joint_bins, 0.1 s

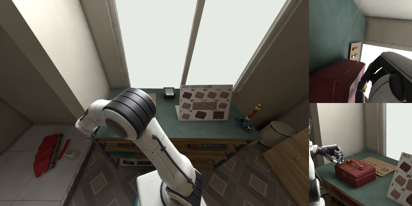R joints -45 27 107 -98 83 37, 590 180 114, 11 -84 -53, 99 13 1, 0, tips 25 53 154, 27 79 157, 9 64 89, -14 61 79, -31 59 72. Torso joints 496. Base. Camera 21 133 708, 70 -22 -67, -30 -95 0

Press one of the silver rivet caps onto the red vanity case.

128 128 128 128 128 128 0 128 128 128 128 128 128 128 128 128 128 128 128 128 128 128 128 128 128 128
